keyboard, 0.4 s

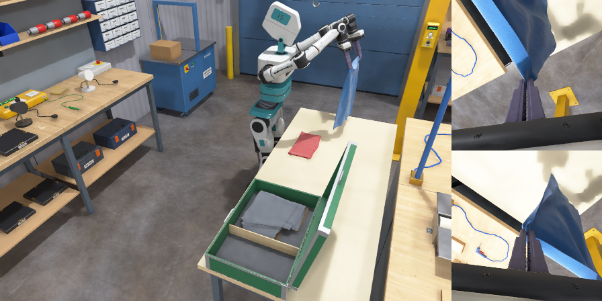R 765 813 2063, 36 91 -19, 3 19 98, 4. L 889 812 2266, 36 91 -19, -58 38 72, 4. Base. Camera 1319, -2 57 82, 100 4 0

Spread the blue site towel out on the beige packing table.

R> d1 r27 s3 x4 L> a9 r27 w5 k1 q3 x4
